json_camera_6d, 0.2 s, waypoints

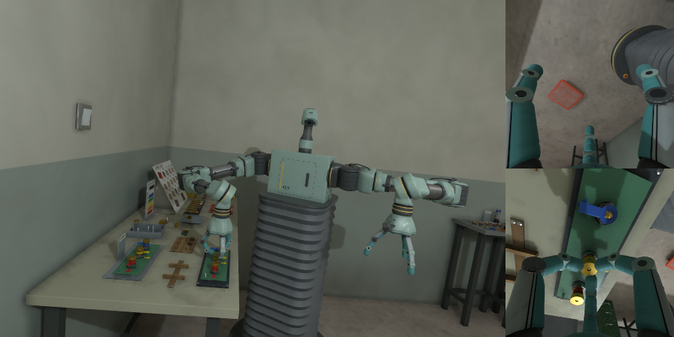R -132 321 1035, -11 99 12, 98 13 -14, 19, tips 0 -18 132, 15 8 132, -14 11 132. L 462 294 918, -12 99 11, -92 -15 37, 142, tips 0 82 147, 71 -41 147, -71 -41 147. Base. Camera 488, 11 -99 -11
{"right": {"position": [-0.132, 0.321, 1.035], "rotation": [0.157, -0.097, 0.983, 0.981, 0.130, -0.144], "gripper": 0.019, "thumb": [0.000, -0.018, 0.132], "index": [0.015, 0.008, 0.132], "middle": [-0.014, 0.011, 0.132]}, "left": {"position": [0.462, 0.294, 0.918], "rotation": [-0.378, 0.057, -0.924, -0.918, -0.149, 0.367], "gripper": 0.142, "thumb": [0.000, 0.082, 0.147], "index": [0.071, -0.041, 0.147], "middle": [-0.071, -0.041, 0.147]}, "base": [0.000, 0.000, 0.000]}

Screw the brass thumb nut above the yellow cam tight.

{"right": {"position": [-0.133, 0.321, 1.035], "rotation": [0.259, -0.084, 0.962, 0.959, 0.140, -0.246], "gripper": 0.004, "thumb": [0.000, -0.009, 0.126], "index": [-0.001, 0.006, 0.122], "middle": [-0.006, -0.007, 0.121]}, "left": {"position": [0.461, 0.294, 0.918], "rotation": [-0.379, 0.057, -0.924, -0.918, -0.148, 0.367], "gripper": 0.142, "thumb": [0.000, 0.082, 0.147], "index": [0.071, -0.041, 0.147], "middle": [-0.071, -0.041, 0.147]}, "base": [0.000, 0.000, 0.000]}
